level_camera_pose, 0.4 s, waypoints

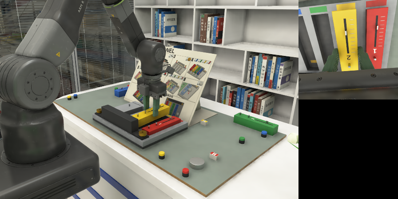R 4 380 923, -2 99 10, 66 9 -74, 40. Base. Camera 465, 0 34 94, 100 1 0
R501595481498599510566509426040 B500500500

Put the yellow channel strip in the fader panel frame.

R501596481499599510566508426000
